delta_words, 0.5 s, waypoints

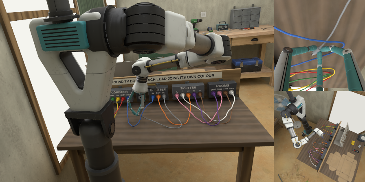R -68 570 998, -24 97 4, -58 -11 -81, 9, tips 0 -15 199, 7 6 198, -7 5 197. Base. Camera 616, -5 40 92, 99 11 0

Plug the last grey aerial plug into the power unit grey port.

R right 9 up 19 away 46 tipaway 2 cw 26 tipright 2 close 9t500518494i495488496m501488498 B500500500
